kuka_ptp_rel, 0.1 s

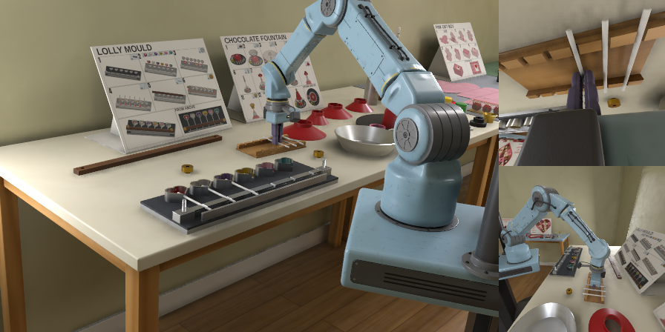R joints 51 55 6 82 -23 56 -24, 449 -438 805, -7 5 -100, -56 -83 0, 4. Torso joints 490. Base. Camera 145 1149 1303, 22 -91 -34, -96 -26 7

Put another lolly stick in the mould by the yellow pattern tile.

PTP_REL {A1 0.01, A2 -0.45, A3 0.00, A4 0.05, A5 -0.07, A6 0.46, A7 -0.20}
GRIP(1.1)
